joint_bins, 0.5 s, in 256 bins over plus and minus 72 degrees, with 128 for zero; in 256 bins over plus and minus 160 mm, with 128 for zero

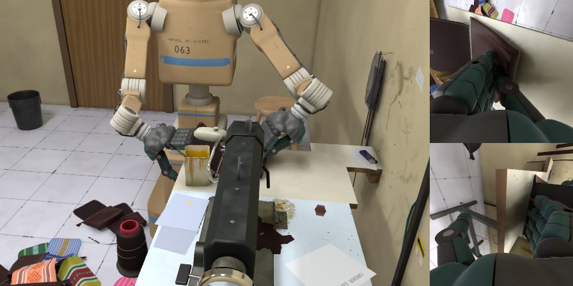R joints 48 1 59 59 -85 -74, 637 83 736, 0 83 -56, 1 56 83, 139, tips 0 -84 180, 43 81 183, 14 81 183, -14 81 183, -43 81 183. L joints 40 40 71 74 -96 -69, 639 308 781, 16 -59 -79, -19 77 -61, 0, tips 0 -15 184, 43 -22 197, 14 -22 197, -14 -22 197, -43 -22 197. Torso joints 362. Camera 1755 302 1419, -88 -11 -47, -13 99 0

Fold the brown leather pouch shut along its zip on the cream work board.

133 121 121 124 134 130 228 128 128 128 128 128 128 128 128 128 128 128 128 128 128 128 128 128 128 128 128 128 0 128 128 128 128 128 128 128 128 128 128 128 128 128 128 128 128
